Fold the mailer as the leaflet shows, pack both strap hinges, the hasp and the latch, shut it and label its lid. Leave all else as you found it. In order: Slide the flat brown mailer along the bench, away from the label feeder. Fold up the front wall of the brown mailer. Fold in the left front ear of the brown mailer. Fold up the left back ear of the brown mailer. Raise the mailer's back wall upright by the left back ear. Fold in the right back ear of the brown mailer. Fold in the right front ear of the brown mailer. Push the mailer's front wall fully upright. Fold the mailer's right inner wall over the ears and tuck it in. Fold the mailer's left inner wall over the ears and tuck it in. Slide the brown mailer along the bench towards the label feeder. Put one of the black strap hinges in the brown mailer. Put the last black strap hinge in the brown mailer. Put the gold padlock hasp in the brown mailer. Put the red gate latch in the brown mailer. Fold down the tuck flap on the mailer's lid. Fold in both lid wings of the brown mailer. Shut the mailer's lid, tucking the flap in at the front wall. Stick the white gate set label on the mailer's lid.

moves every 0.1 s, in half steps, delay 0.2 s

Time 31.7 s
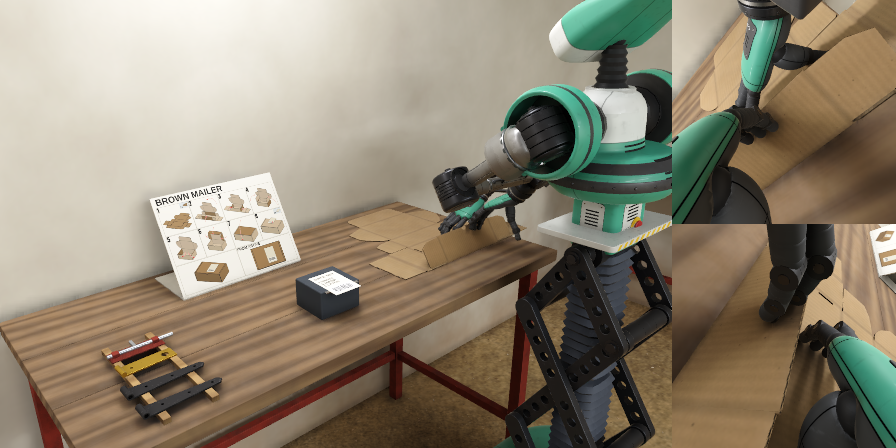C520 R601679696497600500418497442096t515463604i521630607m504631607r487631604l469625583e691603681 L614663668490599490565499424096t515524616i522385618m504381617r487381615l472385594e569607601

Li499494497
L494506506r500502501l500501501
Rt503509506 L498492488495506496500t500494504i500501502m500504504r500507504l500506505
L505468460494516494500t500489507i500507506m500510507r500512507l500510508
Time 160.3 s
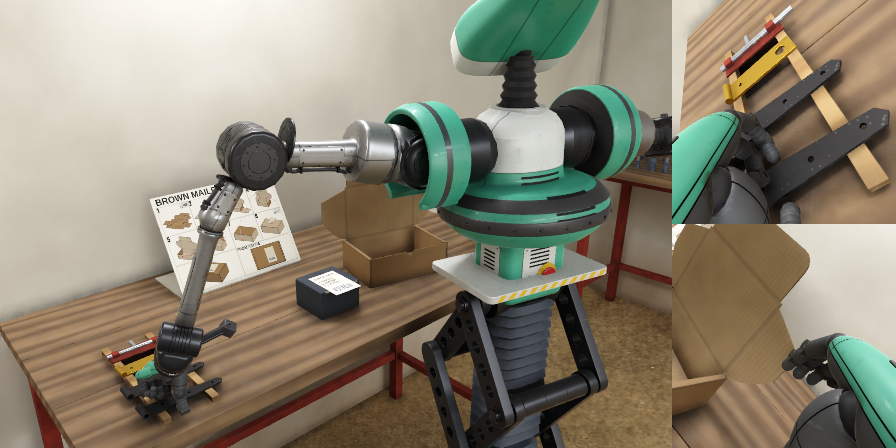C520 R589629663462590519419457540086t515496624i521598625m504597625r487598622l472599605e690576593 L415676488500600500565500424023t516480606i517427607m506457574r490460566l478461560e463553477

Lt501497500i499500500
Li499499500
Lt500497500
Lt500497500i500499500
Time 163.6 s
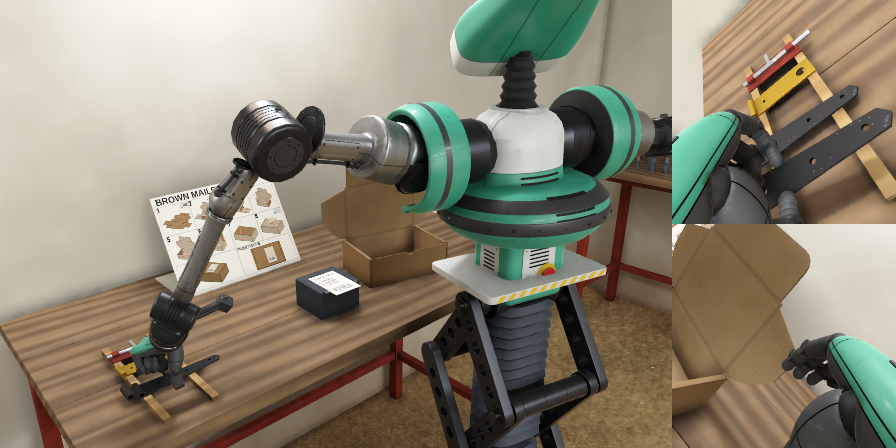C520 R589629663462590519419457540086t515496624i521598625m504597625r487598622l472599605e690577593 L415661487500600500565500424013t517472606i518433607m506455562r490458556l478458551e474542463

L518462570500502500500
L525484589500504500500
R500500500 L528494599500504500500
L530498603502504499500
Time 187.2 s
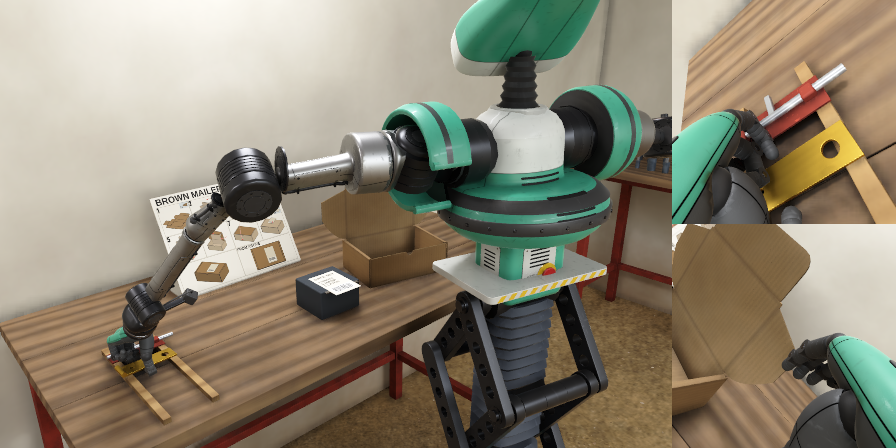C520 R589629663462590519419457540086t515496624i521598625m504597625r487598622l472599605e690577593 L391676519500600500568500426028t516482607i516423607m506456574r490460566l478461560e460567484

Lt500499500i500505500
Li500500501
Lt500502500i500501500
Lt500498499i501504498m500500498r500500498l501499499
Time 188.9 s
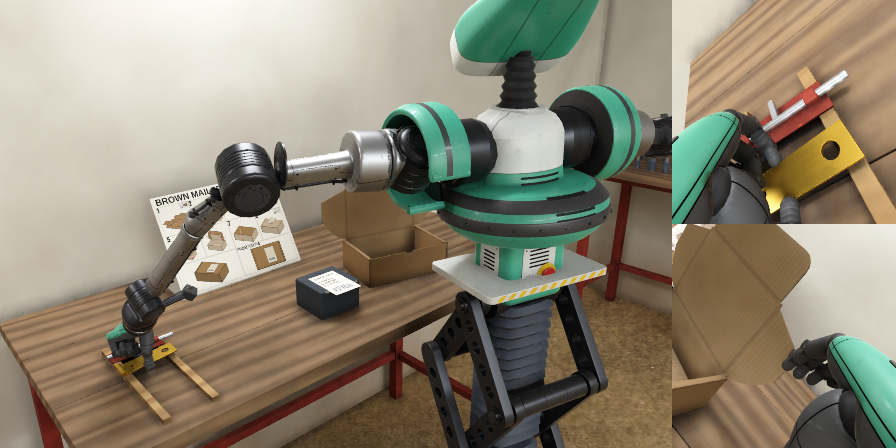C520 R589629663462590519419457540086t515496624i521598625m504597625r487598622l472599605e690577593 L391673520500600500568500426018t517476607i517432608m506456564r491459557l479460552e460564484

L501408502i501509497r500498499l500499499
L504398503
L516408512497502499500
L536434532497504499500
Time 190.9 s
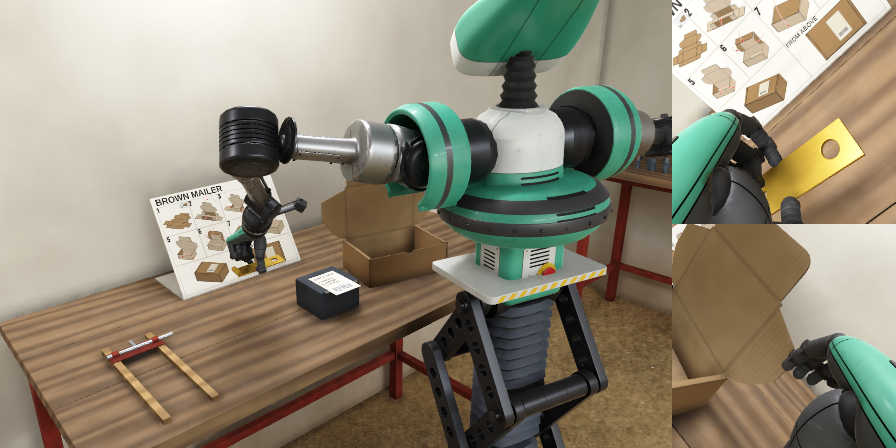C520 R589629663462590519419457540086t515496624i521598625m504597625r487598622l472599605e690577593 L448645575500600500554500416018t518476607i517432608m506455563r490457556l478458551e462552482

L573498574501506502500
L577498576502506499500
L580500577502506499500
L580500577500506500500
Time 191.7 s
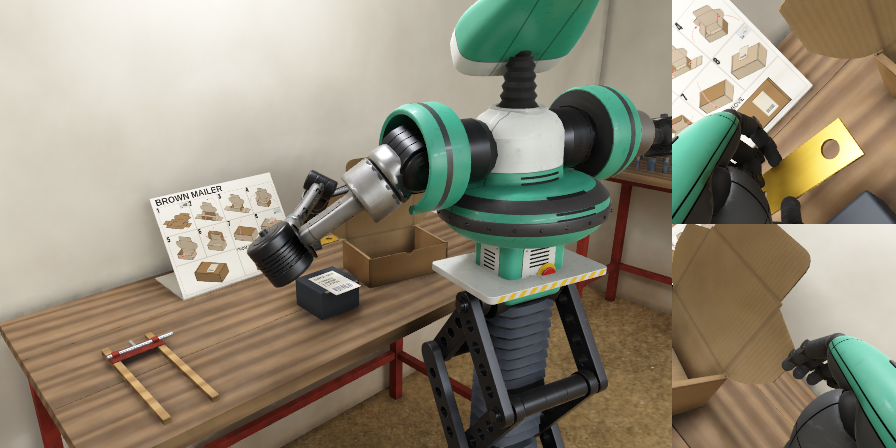C520 R589629663462590519419457540086t515496624i521598625m504597625r487598622l472599605e690577593 L481645608500600500545500411018t518476607i517432608m506455563r490457556l478458551e471607503

L589502560
L593502556e545520576
L595502552
L594502550
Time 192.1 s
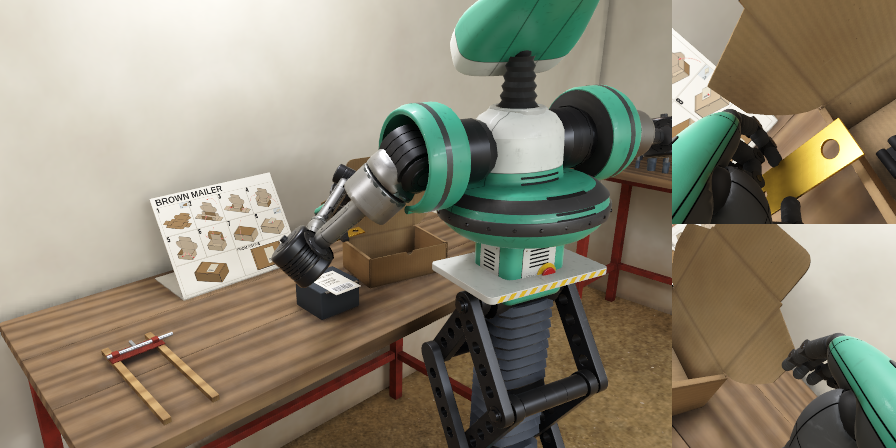C520 R589629663462590519419457540086t515496624i521598625m504597625r487598622l472599605e690577593 L499645623500600500542500409018t518476607i517432608m506455563r490457556l478458551e480615521

L594504549
L591506548
L582516544499500498500
L560538530
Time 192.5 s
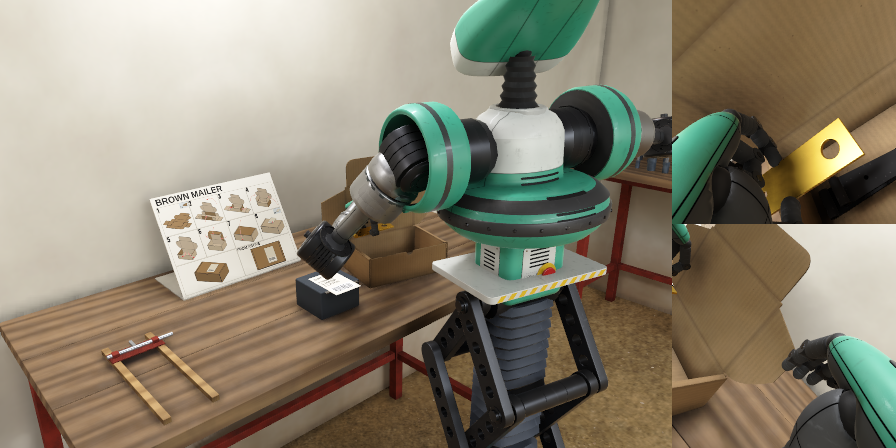C520 R589629663462590519419457540086t515496624i521598625m504597625r487598622l472599605e690577593 L520646634500600500542500409018t518476607i517432608m506455563r490457556l478458551e492618536

L536560519
L513582507t499491496e515512494
L501588502
L496580497
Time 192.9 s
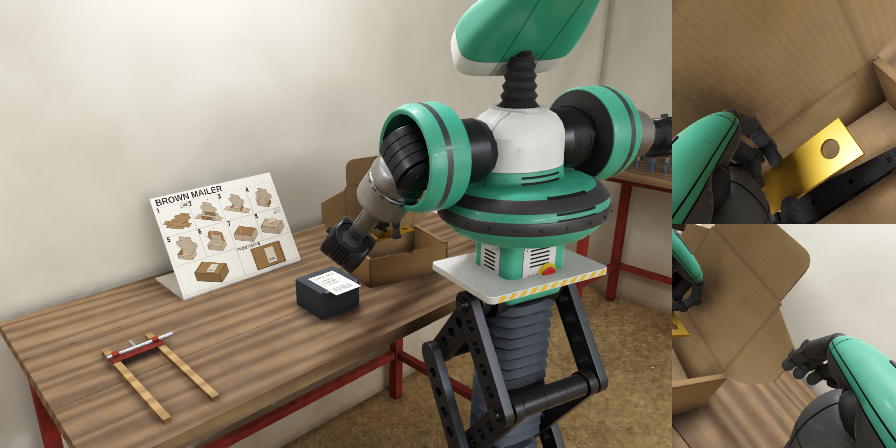C520 R589629663462590519419457540086t515496624i521598625m504597625r487598622l472599605e690577593 L533654642500600500542500409018t518476607i517432608m506455563r490457556l478458551e502620544

L498568497
L499556498
L501542497
L499520498
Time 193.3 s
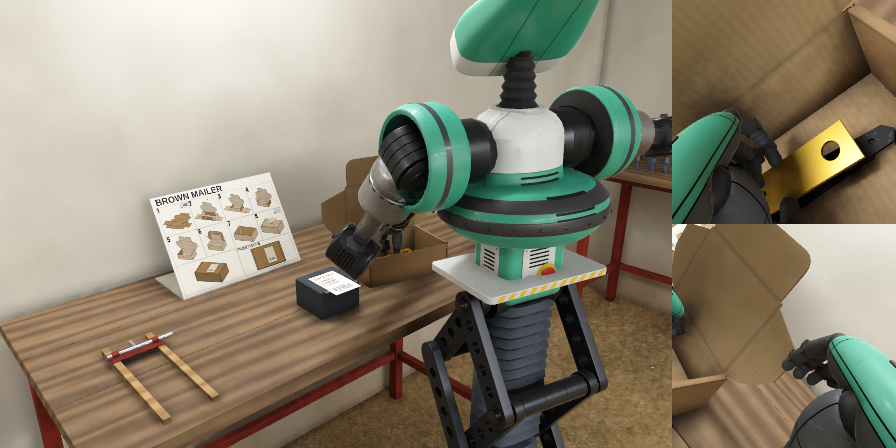C520 R589629663462590519419457540086t515496624i521598625m504597625r487598622l472599605e690577593 L533671642500600500542500409018t517476607i517431608m506455563r490457556l478458551e505622542

hold
L497510499
hold
hold
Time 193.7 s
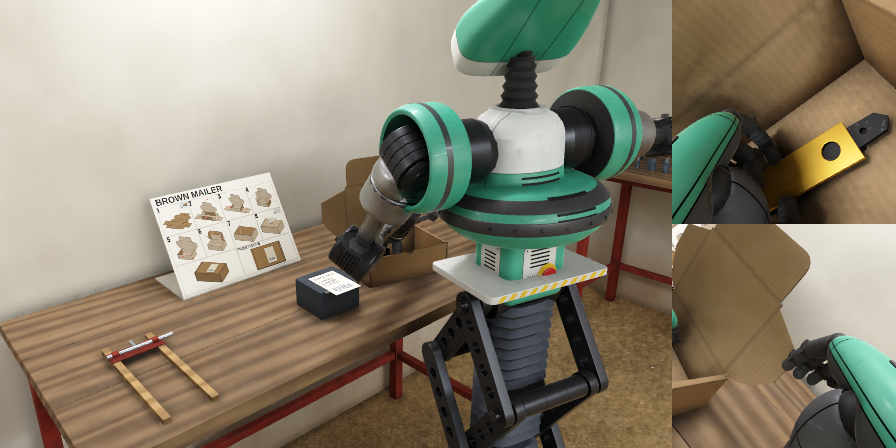C520 R589629663462590519419457540086t515496624i521598625m504597625r487598622l472599605e690577593 L534676642501600501542500409018t516475605i517430608m506455563r490457556l478458551e506623541

L497508499498500501500t501495499i501507498
L497504499t500499500i500502500
L497494499t500501500i500499500
L497480499t500502500i500499500
L499456498t500503500i500499499
L501432497t499503500i499496500m500500501r500501501l500500501e483488507
L498414497t499506501i499493499m500501505r500502504l500502504e478484510
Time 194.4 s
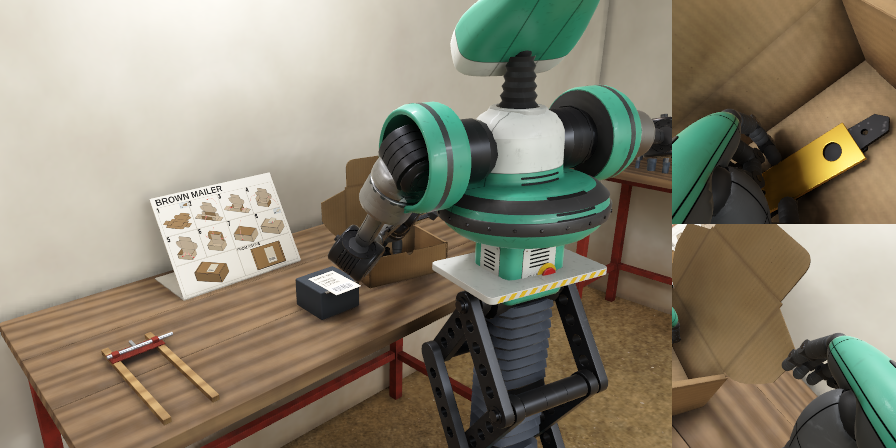C520 R589629663462590518419457540086t515496624i521598625m504597625r487598622l472599605e690577593 L534674642500600500542500409020t516477605i517429608m506455563r490457556l478458551e506623542

L492410493m500500506r500501503l500501503e479484507
L475422484m500500506r500501506l500501504e473488497
L458442473m500500506r500501505e462490482
L436468463t501501500m500501505r500500504l501502504e449494462
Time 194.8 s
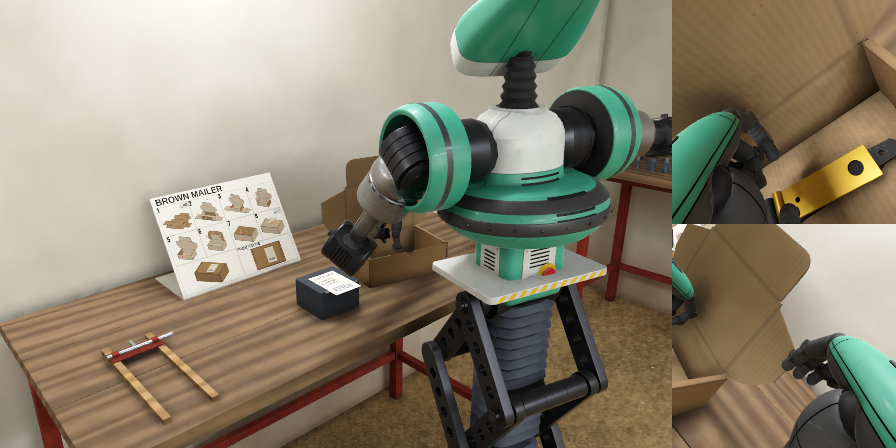C520 R589629663462590519419457540086t515496624i521598625m504597625r487598622l472599605e690577593 L533657641500600500542500409028t515482606i516423607m506456567r490459559l478459554e502620543

L417484454r500500502
L407494449500500500500r500500502l501501503
L405496448t500501500m500500501
L405498445
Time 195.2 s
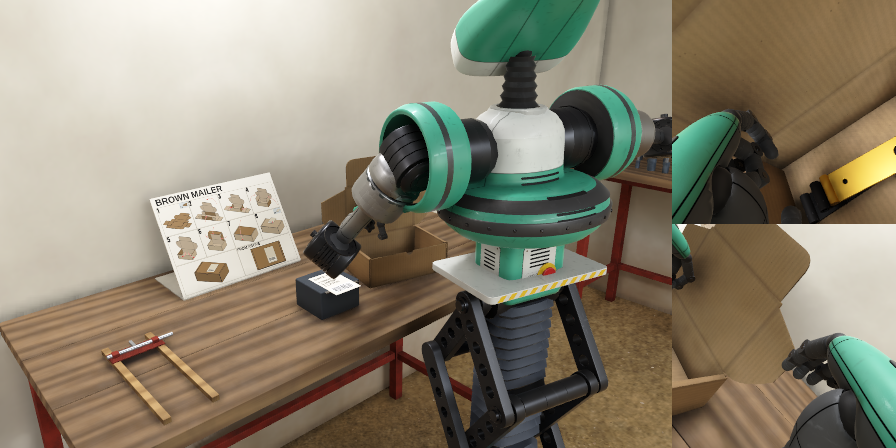C520 R589629663461590518419457540086t515496624i521598625m504597625r487598622l472599605e690577593 L520649633500600500542500409029t516483607i516422607m506456573r490459564l478461558e492619535

L407498444
L409498443499498503500e447468426
L410500440
L410500438500496500500
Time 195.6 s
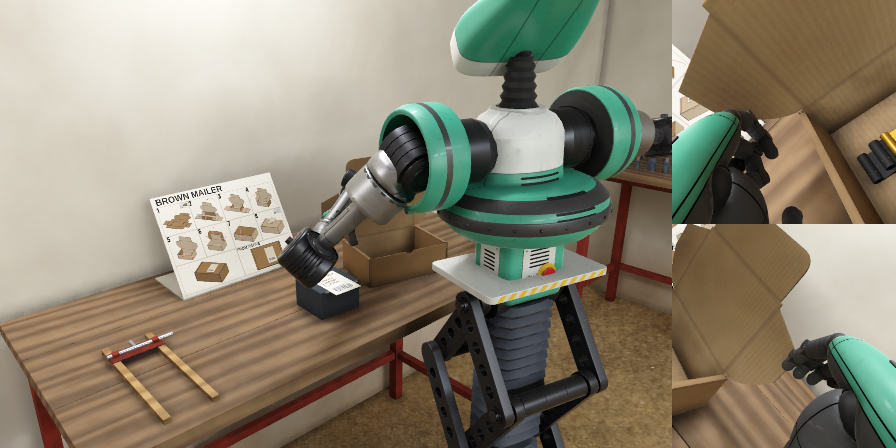C520 R589629663461590519419457540086t515496624i521598625m504597625r487598622l472599605e690577593 L500648622500600500542500409030t516484607i516422607m506456574r490459565l479461559e480616519

L412500437500494500500
L414502436500494500500
L414502436500494500500
L414502436498494501500
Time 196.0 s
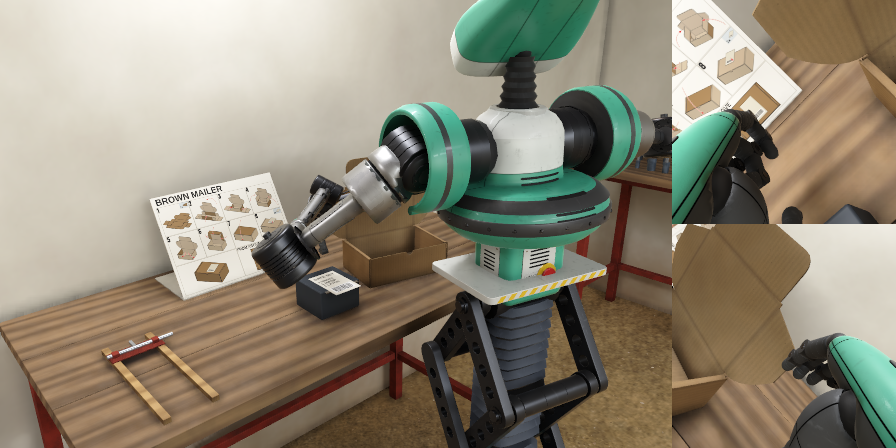C520 R589629663462590519419457540086t515496624i521598625m504597625r487598622l472599605e690577593 L480649608500600500545500411030t516484607i516422607m506456574r490459565l479461559e471607502

L414502436498494501500e474416441
L415504438500494500500e476404449
L415504438500494500500
L415502438500494500500
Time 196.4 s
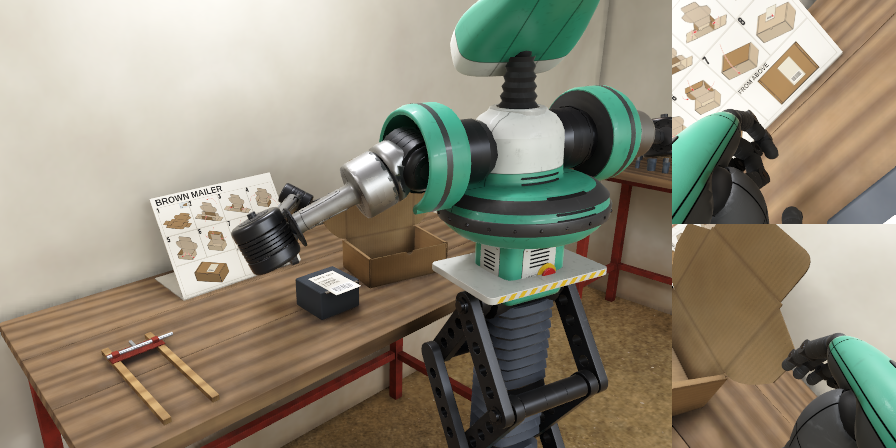C520 R589629663462590519419457540086t515496624i521598625m504597625r487598622l472599605e690577593 L461649594500600500550500413030t516484607i516422607m506456574r490459565l479461559e465591488

L415502438500494500500
L415502438499494498500
L415502438499494498500
L414502436498494501500
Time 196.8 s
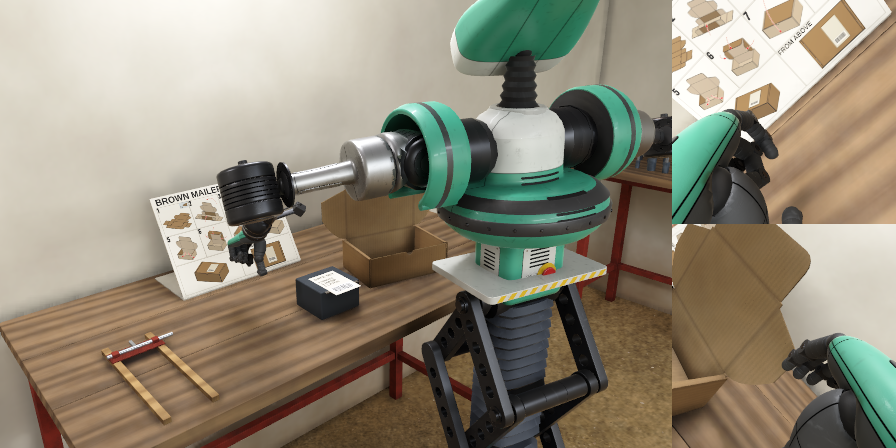C520 R589629663462590519419457540086t515496624i521598625m504597625r487598622l472599605e690576593 L442650580500600501554501416030t516484607i516422607m506456574r490459565l479461559e461567482

L416504435498494501500
L421504441500494500500
L427504447500496500500e501468522
L427502447500496500500e500494504
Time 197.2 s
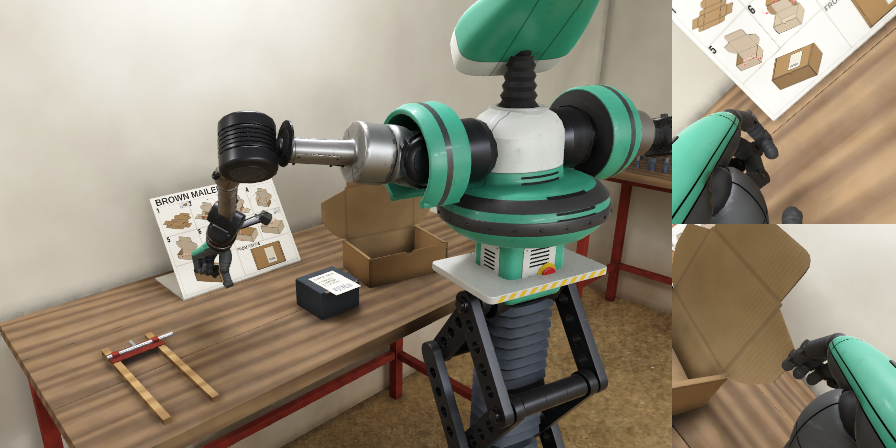C520 R589629663462590519419457540086t515496624i521598625m504597625r487598622l472599605e690576593 L424651566500600500558500418030t516484607i516422607m506456574r490459565l479461559e461551484

L420500444500494500500e502530471
L419500440500494500500
L418502436500494500500
L416504435500494500500
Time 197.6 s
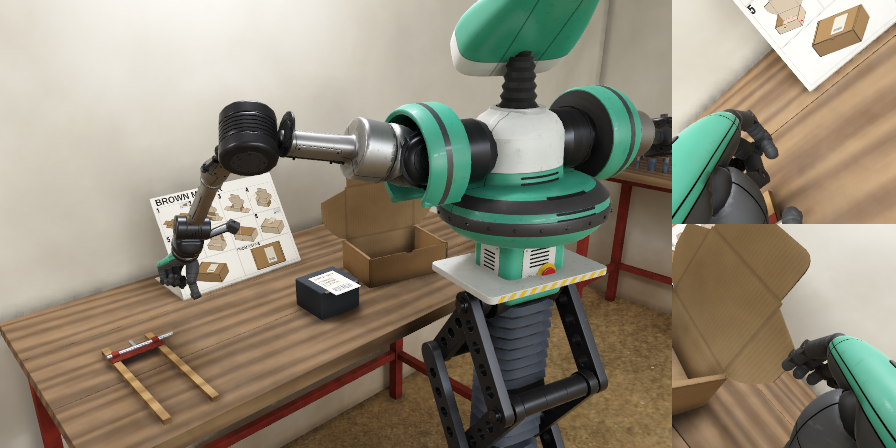C520 R589629663462590518419457540086t515496624i521598625m504597625r487598622l472599605e690576593 L407651554500600500561500421030t516484607i516422607m506456574r490459565l479461559e462550483

L414502436500494500500
L429502446
L463500470
L491500491
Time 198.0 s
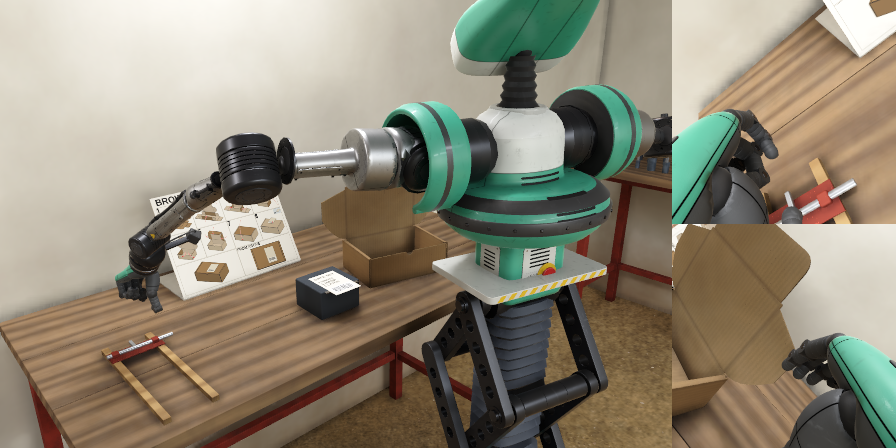C520 R589629663462590519419457540086t515496624i521598625m504597625r487598622l472599605e690576593 L389652540501600501565500424030t516484607i516422607m506456574r490459565l479461559e462561479

hold
hold
L500510500t500496500i500504501
L500522500t501490500i501510501
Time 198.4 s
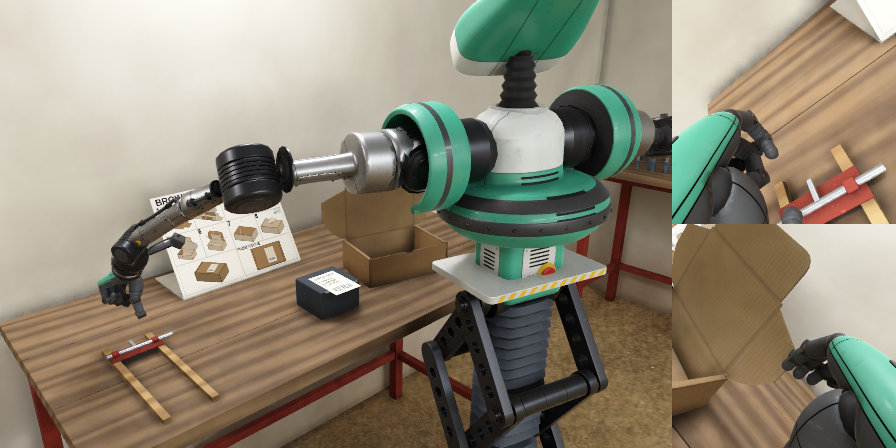C520 R589629663462590519419457540086t515496624i521598625m504597625r487598622l472599605e690576593 L384652537500600500565500424030t516484607i516422607m506456574r490459565l479461559e461564480

L502526499500498500500t501488499i501512500
L503526498t501490500i501510500
L503526498
L503526498t500499500i500501500
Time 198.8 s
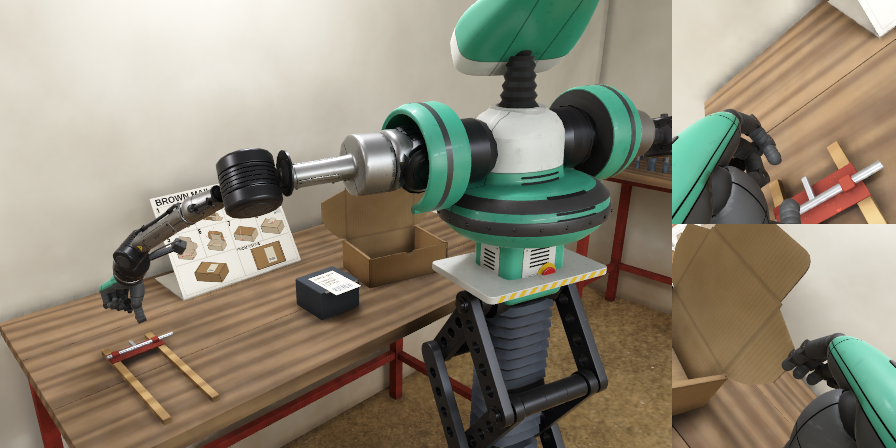C520 R589629663462590519419457540086t515496624i521598625m504597625r487598622l472599605e690576593 L384656537500600500565500424017t517476607i517431608m506456574r490459565l479461559e461566480

L503526498t500505499i501504499m500500499
L503526498t500504500i500501500m499500500
L502524499t500499500m500500501
L503526498t500496499i500503499m500500499l500500499
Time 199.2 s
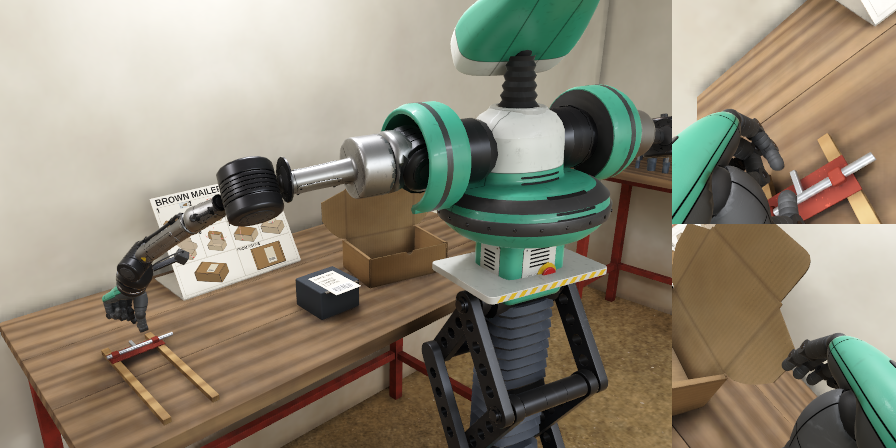C520 R589629663462590519419457540086t515496624i521598625m504597625r487598622l472599605e690576593 L385662536500600500565500424011t517472606i518436608m506457574r490459565l479461559e461570481

L502528499t500498500i500500499m501500500l500500501
L502534499t500499499i500501499l500500501
L502538499t501499501i500498501m500500501
L502540499i500499501
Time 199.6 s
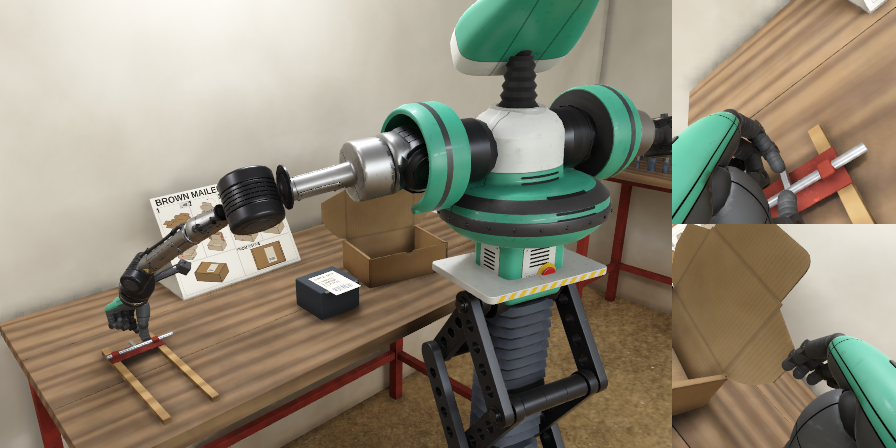C520 R589629663462590519419457540086t515496624i521598625m504597625r487598622l472599605e690576593 L385668536500600500565500424008t517471606i518438607m506457573r490459565l479461559e461574482

L500526500t500499500
hold
hold
hold
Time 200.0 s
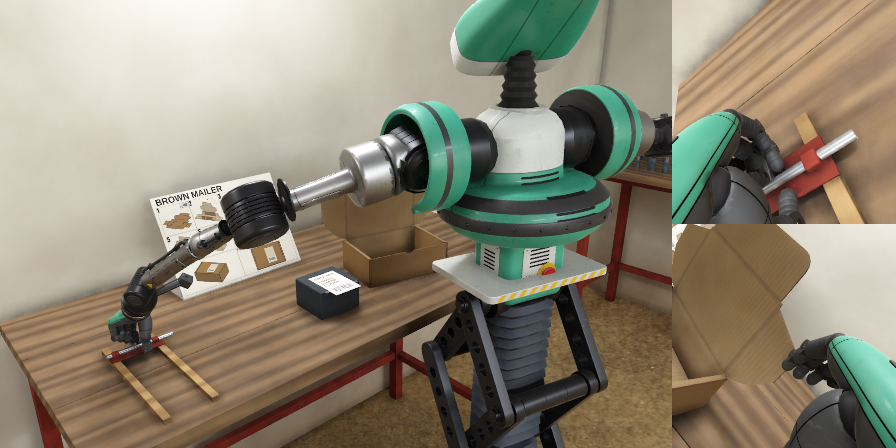C520 R589629663462590519419457540086t515496624i521598625m504597625r487598622l472599605e690576593 L385675536500600500565500424007t518470606i518437607m506457574r490459566l479461560e462581484

Lt500498500i500502501
Lt500495500i500504501
Li500504501
Li500504500
Lt500498500i500505500
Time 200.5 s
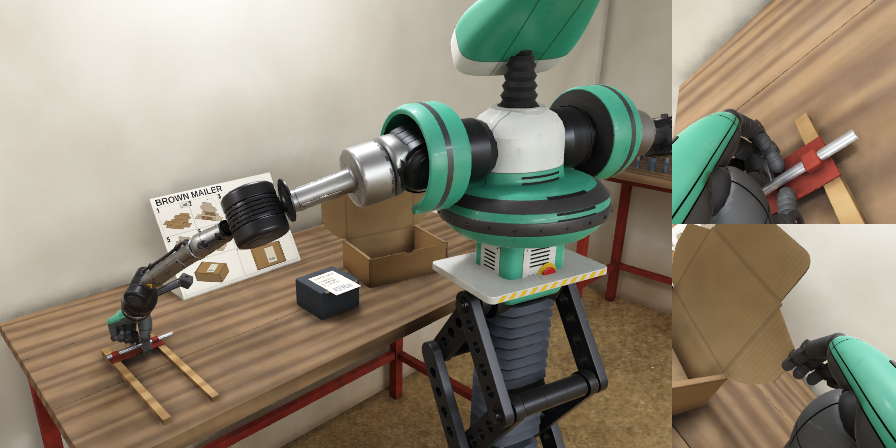C520 R589629663462590519419457540086t515496624i521598625m504597625r487598622l472599605e690576593 L385675536500600500565501424005t517467606i518439607m506457574r490459566l479461560e462581485

L503502498
Lt500498500i500499500
Lt500501499i500501499l500500499
Lt501498498i501503498m500500498r500500498l500500498
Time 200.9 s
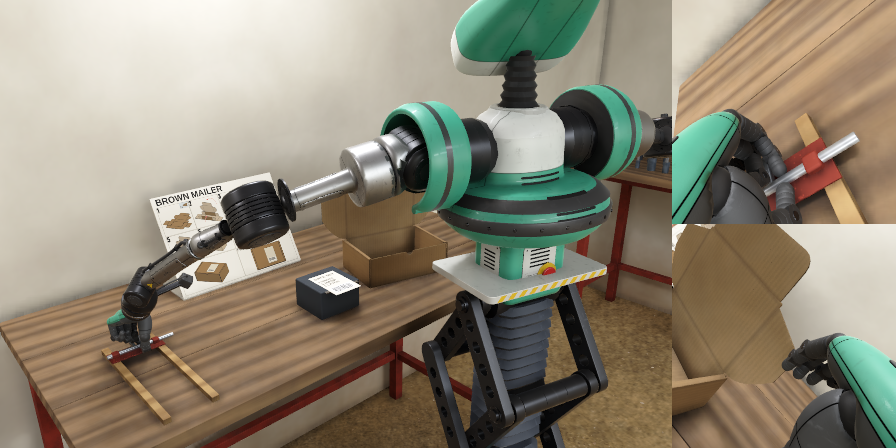C520 R589629663462590519419457540086t515496624i521598625m504597625r487598622l472599605e690576593 L385675536500600500565500424000t517464606i518443608m506457574r490459566l479461560e462580484

L500502500t501496497i501507497m500500497r500500497l501500497
Lt501495497m500500497
Lt501494497i501506498m500500497r500500497l501499497
Lm500500497r500500497
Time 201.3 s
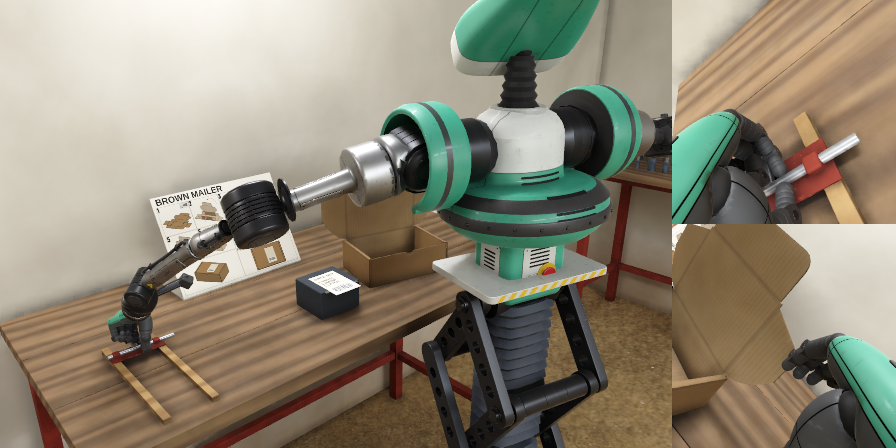C520 R589629663462590519419457540086t515496624i521598625m504597625r487598622l472599605e690576593 L386675536500600500565500424000t518464605i519444606m506457572r490459563l479461558e462580484

Lm500500497l501500498
Lt500493497i501506497m500500497r500500497l500500498
L500500500t500492497i501507497m500500497l500500498
Lm500500497r500499497l500500498
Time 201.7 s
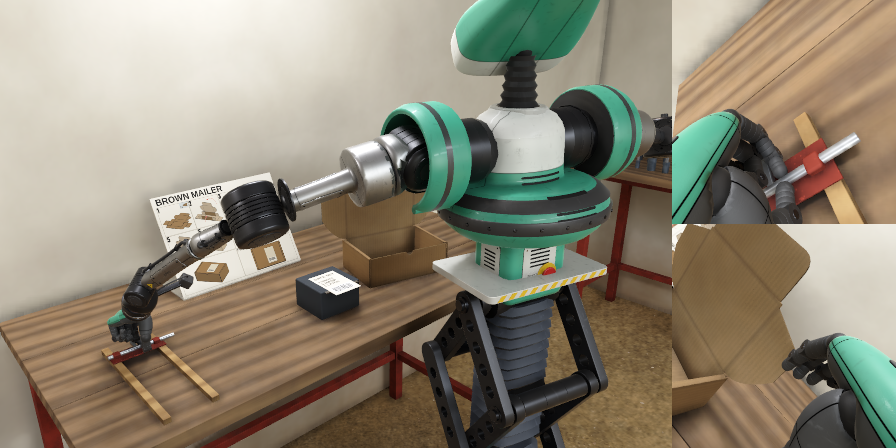C520 R589629663462590519419457540086t515496624i521598625m504597625r487598622l472599605e690576593 L386675536500600500565500424000t518464605i519445607m507457568r490459560l479460555e462581484

Lt501492496i502508496m500500497l500499498
Lt501491496e497492506
L500502500m500499498r499499499
L500494500
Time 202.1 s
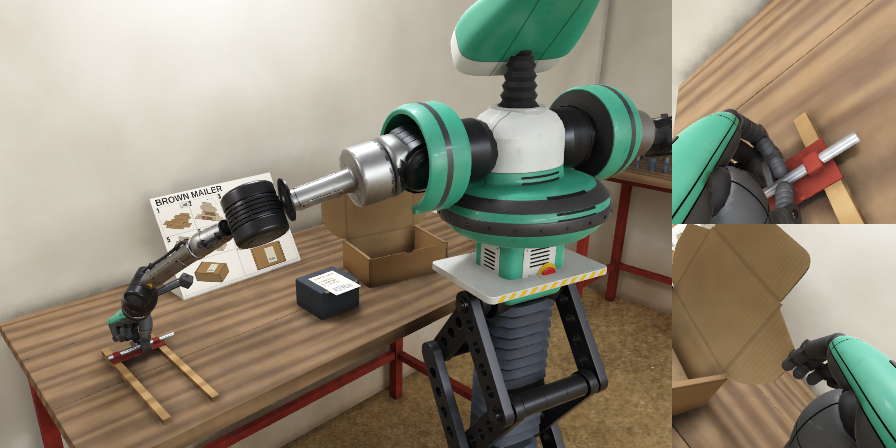C520 R589629663462590519419457540086t515496624i521598625m504597625r487598622l472599605e690576593 L386675536500600500565500424000t518463605i520445607m507456564r490459557l479460552e462580484

L500474500i500508495m500499499r499499499l500499499
L498448501
L498416501
L501400502
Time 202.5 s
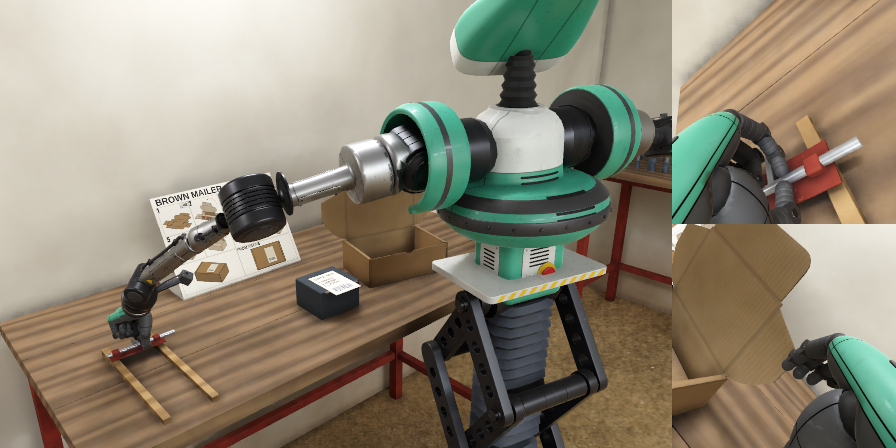C520 R589629663462590519419457540086t515496624i521598625m504597625r487598622l472599605e690576593 L386671536500600500565500424000t517462606i520445608m507455563r490458556l478459551e461577484

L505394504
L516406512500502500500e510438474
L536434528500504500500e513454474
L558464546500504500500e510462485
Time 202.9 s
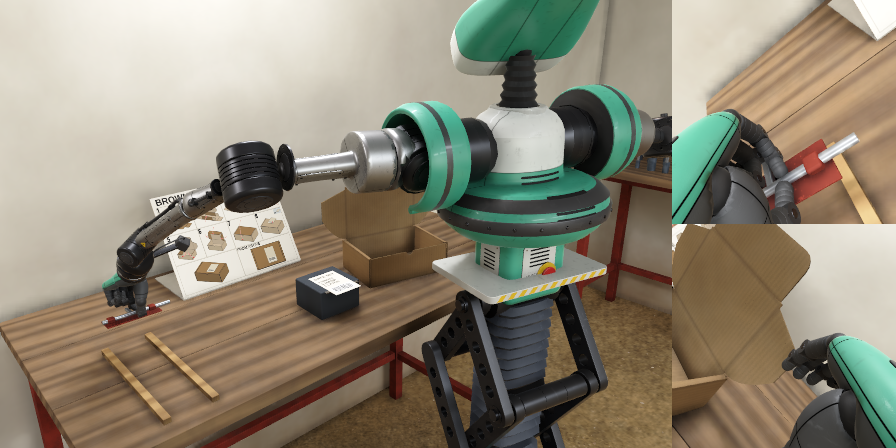C520 R589629663462590519419457540086t515496624i521598625m504597625r487598622l472599605e690576593 L386651537500600500565500424000t517463606i519445608m507455563r490458556l478458551e462563479

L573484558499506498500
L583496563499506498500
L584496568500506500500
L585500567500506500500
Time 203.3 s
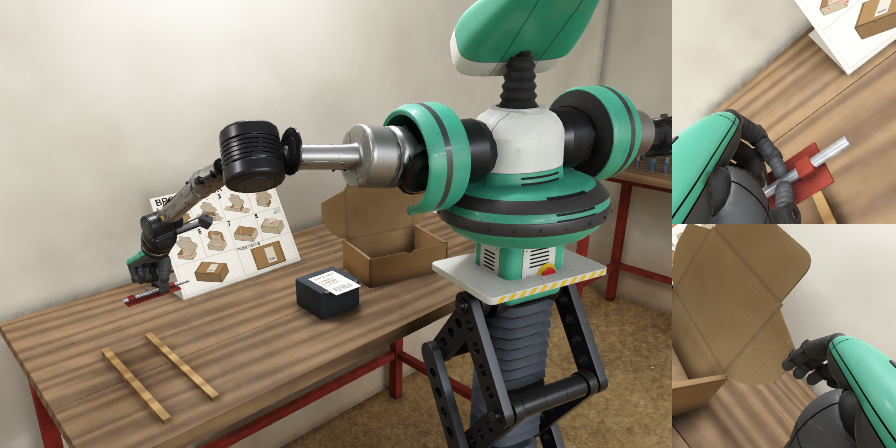C520 R589629663462590519419457540086t515496624i521598625m504597625r487598622l472599605e690577593 L399645547500600500562500422000t518463606i519444608m507455563r490458556l478458551e464554476

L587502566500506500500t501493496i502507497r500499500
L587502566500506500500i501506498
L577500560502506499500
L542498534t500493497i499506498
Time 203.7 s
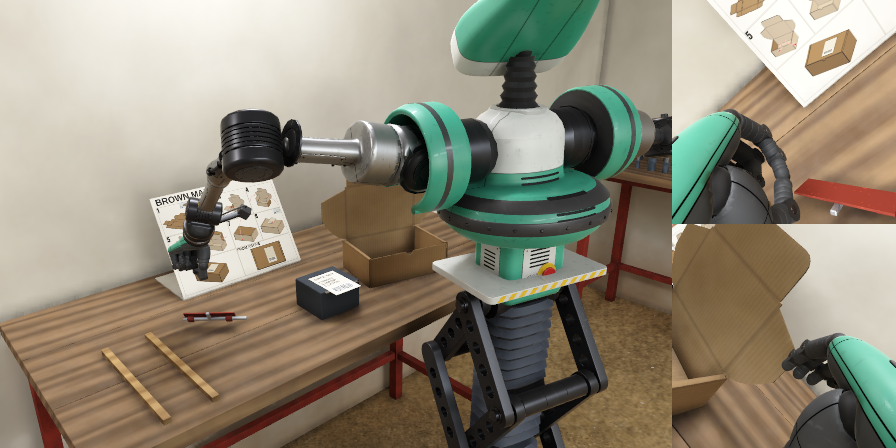C520 R589629663462590519419457540086t515496624i521598625m504597625r487598622l472599605e690577593 L418644561499600500559500419000t518459604i521449606m507455563r490457556l478458551e464550478

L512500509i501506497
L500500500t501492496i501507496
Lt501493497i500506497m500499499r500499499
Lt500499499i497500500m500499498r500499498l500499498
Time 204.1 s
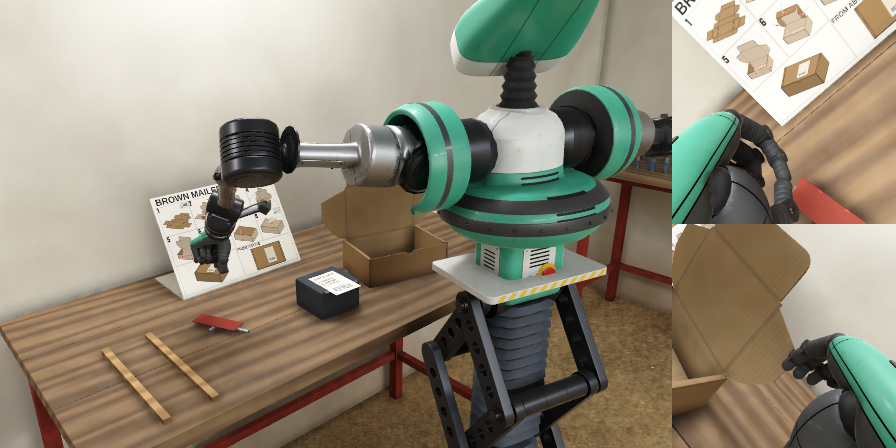C520 R589629663462590519419457540086t515496624i521598625m504597625r487598622l472599605e690577593 L426644568500600500557500418000t517459605i522450606m507455563r490457556l478458551e463553478

L502502499500506500500t500501501i497498501m500500499r500500499l500499499
L501508497500520500500t499510502i498490502m500501504r500501502l501502502
L499514494500532500500t497520503i497477502m500504508r500504506l502503505
L496514493500534500500t498522501i496474501m500501507r500502507l501502506
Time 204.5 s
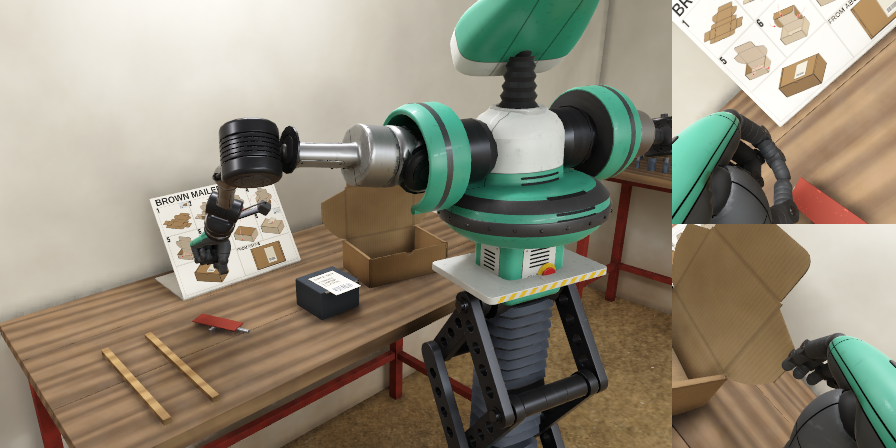C520 R589629663462590519419457540086t515496624i521598625m504597625r487598622l472599605e690577593 L426645568500600500554500416000t517461606i520448607m507455561r490457555l478458550e463553478

L497514495500534500500t499516501m500500506r500501505l500501505
L499514494500534500500t501508499i499492499m500499506r500500503
L499514494500536500500t501503500i500499500r500500502l500500502
L499514494500536500500r500500502l500500502
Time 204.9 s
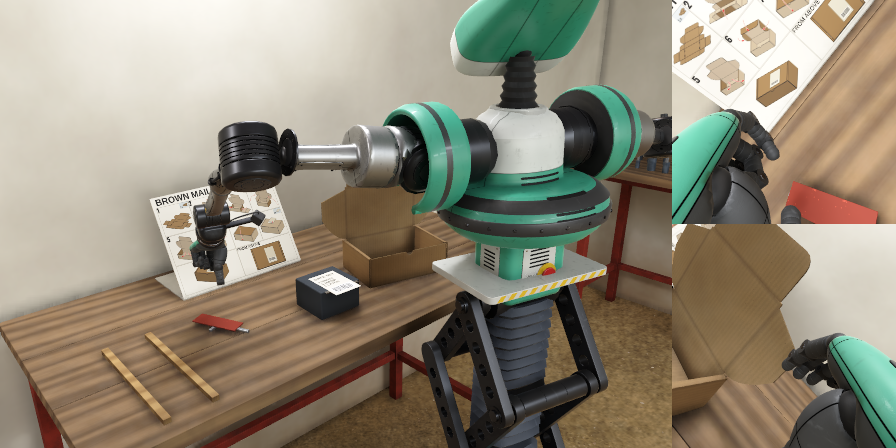C520 R589629663462590519419457540086t515496624i521598625m504597625r487598622l472599605e690577593 L425648566500600500531500405029t515483608i516421609m507457571r490459562l478461557e462555479

L500514496501536497500r500500502
L500514496501536497500r500500502l501500502
L499514494500534500500
L499514494501534502500
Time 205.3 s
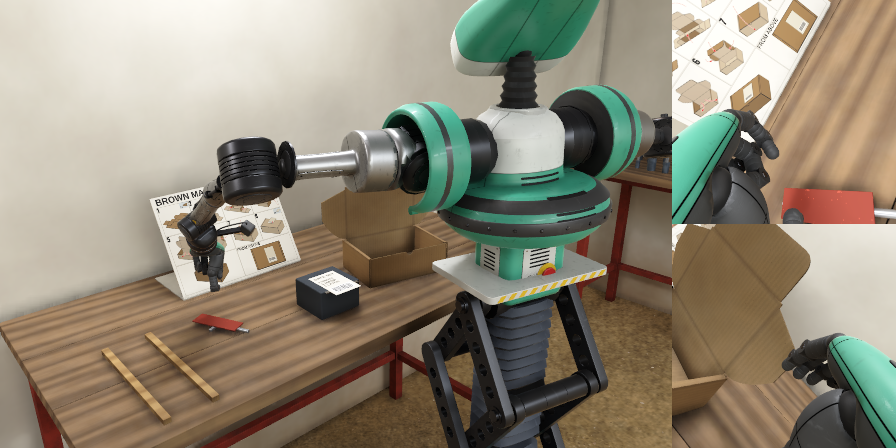C520 R589629663462590519419457540086t515496624i521598625m504597625r487598622l472599605e690577593 L425651565501600500506500400031t516485608i516421609m507456574r490459565l478461559e462560479

L500512496500534500500
L499514494500534500500
L499514494500534500500
L499514494500534500500
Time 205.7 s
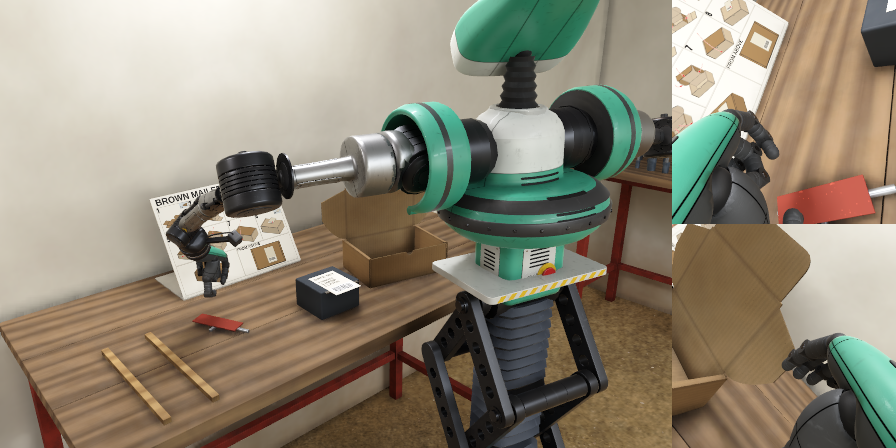C520 R589629663462590519419457540086t515496624i521598625m504597625r487598622l472599605e690577593 L425654564500600500480500402031t516485608i516421609m507456574r490459566l479461560e461566481

L497512495500528500500
L499506498500514500500
L502500499500504500500
hold
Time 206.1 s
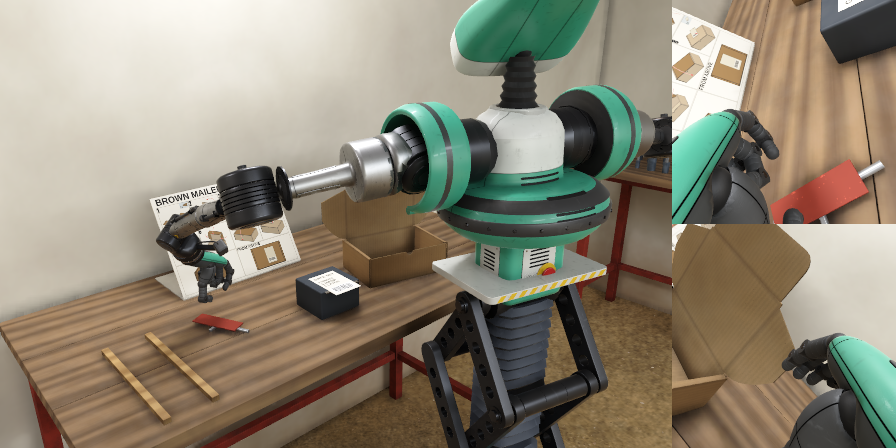C520 R589629663462590519419457540086t515496624i521598625m504597625r487598622l472599605e690577593 L425657563500600500459500409031t516485608i516421609m507456574r490459566l479461560e460573485

hold
hold
L497534499
L497564499
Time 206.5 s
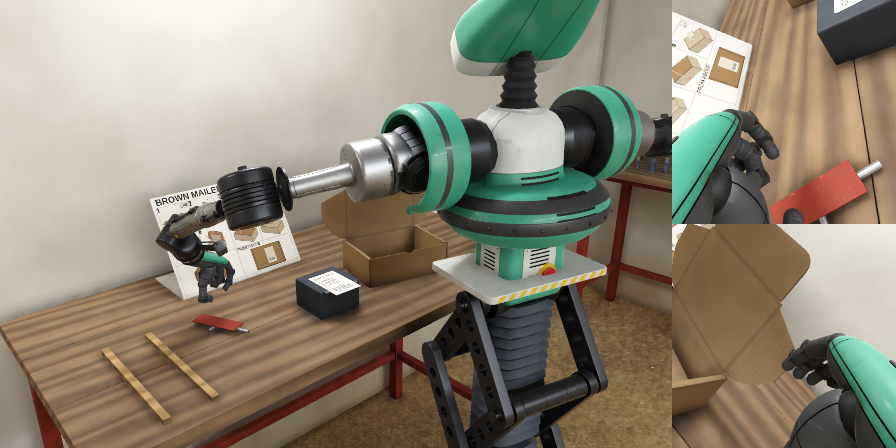C520 R589629663462590519419457540086t515496624i521598625m504597625r487598622l472599605e690577593 L425657563500600500459500409031t516485608i516421609m507456574r490459566l479461560e460573485

L501570497500498500500
L499560498
L499550498
L502540499
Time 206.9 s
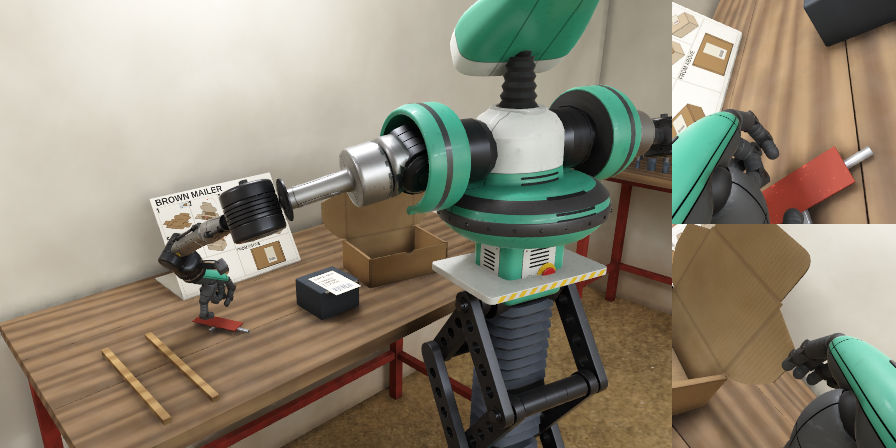C520 R589629663462590519419457540086t515496624i521598625m504597625r487598622l472599605e690577593 L425669563500600500459500409031t516485608i516421609m507456574r490459566l479461560e461580488

L502522499
L500506500
hold
hold
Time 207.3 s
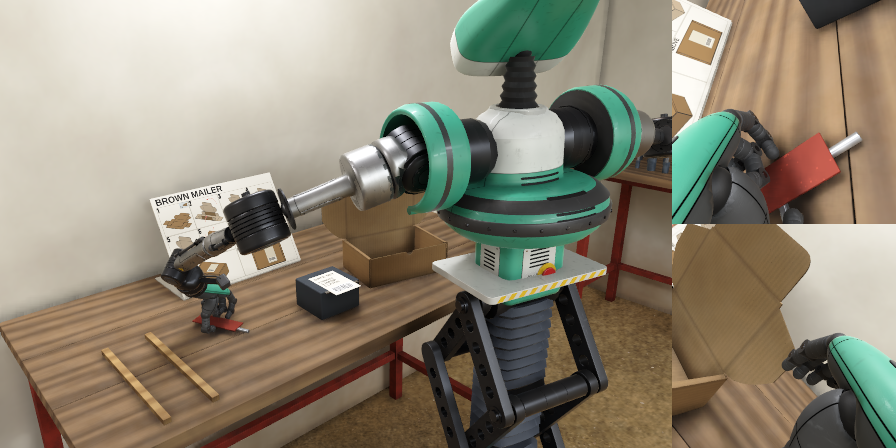C520 R589629663462590519419457540086t515496624i521598625m504597625r487598622l472599605e690577593 L425676563500600500459500409031t516485608i516421609m507456574r490459566l479461560e462586490

Lt500498499i500502499
Lt500496498i500504498
hold
Lt501496499i501504499
Lt501496500i501505500
Lt501496500i500502500
Li499499500
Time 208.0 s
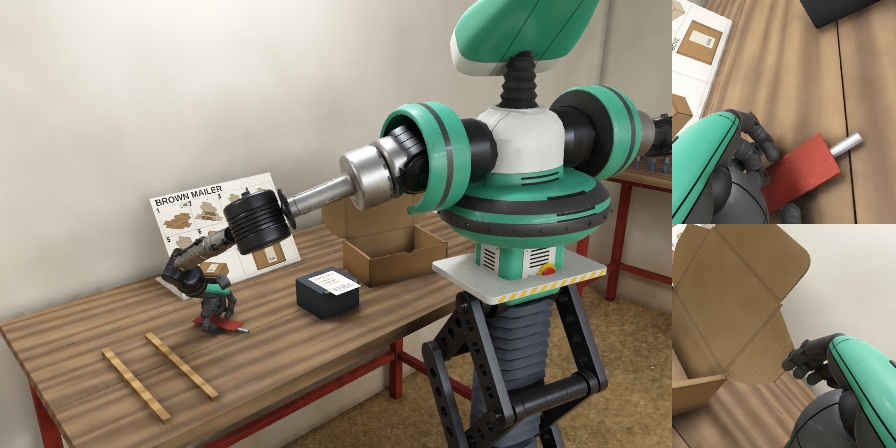C520 R589629663462590519419457540086t515496624i521598625m504597625r487598622l472599605e690577593 L425676563500600500459500409025t516481606i516425607m507456574r490459566l479461560e462586490

Lt500501500i500502500
Lt500499499i501505499m500500498r500500499l500500498
Lm500500497r500500497
Lt500497499i501505499m500500497l500500497
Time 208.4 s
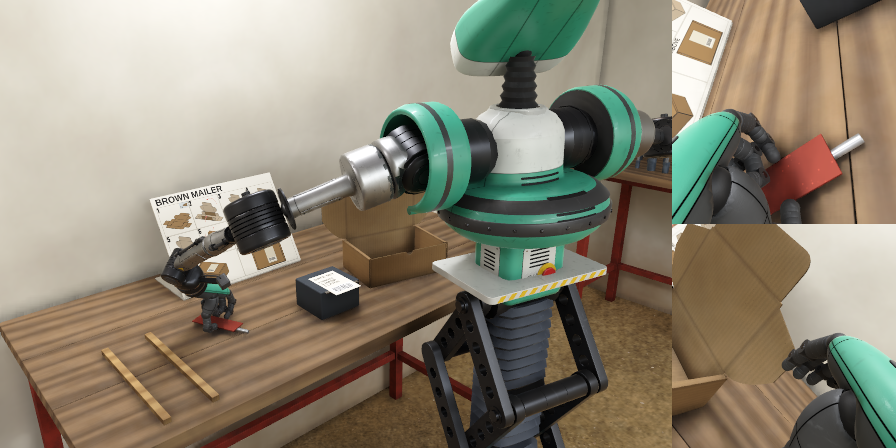C520 R589629663462590519419457540086t515496624i521598625m504597625r487598622l472599605e690577593 L425676563500600500459500409022t517479606i517427607m507456574r490459566l479461560e462586490

Lt500496499m500500497r500500497
Lt500495499i501506499m500500497l500499498
Lt500496499i500505499m500500498
Lt500499500i500502500m500500501r500500501l500500501
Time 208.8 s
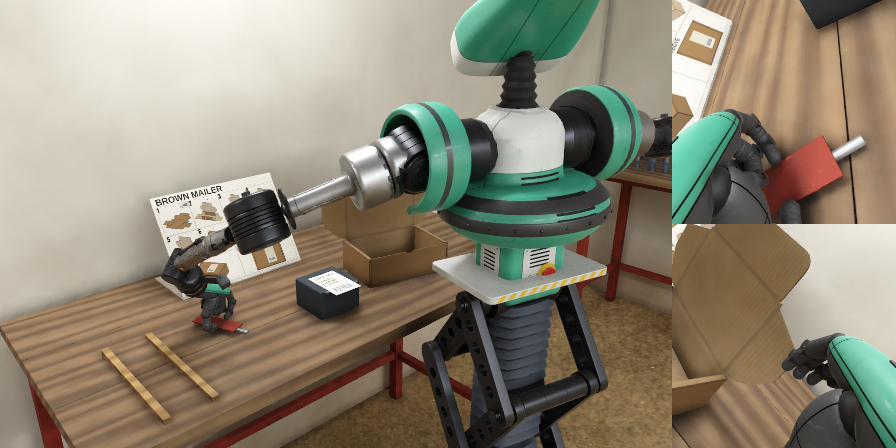C520 R589629663462590519419457540086t515496624i521598625m504597625r487598622l472599605e690577593 L425676563500600500459500409021t517479606i517428608m507456570r490459562l479461557e462586490

Lt500501500i500499500m500500502
Lt500502500i500498500
Lt500503500i500497500
Lt499503500i500497500
Lt499503500i499496499m500500501r500500501
